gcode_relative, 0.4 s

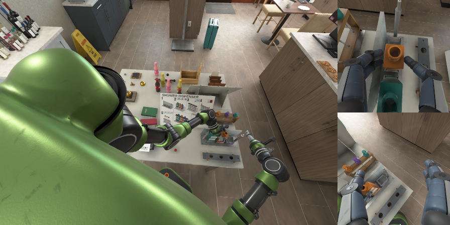R 595 -204 307, 76 -11 -64, -14 -99 0, 126, tips 0 -75 146, 12 74 147, -12 74 147. L 599 -48 137, 43 -54 -73, -79 -61 -2, 44, tips 0 31 145, 12 -30 146, -12 -30 147. Base. Camera 86 43 1008, 39 34 -86, 65 -76 0

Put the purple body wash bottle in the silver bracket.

T2 G91 G1 X-16.5 Y21.1 Z52.4 A0.0 B0.0 C0.0 S69.2
T2 M100 (thumb) 0.0 14.6 0.0
T2 M100 (index) 0.0 -14.2 0.0
T2 M100 (middle) 0.0 -14.1 0.0
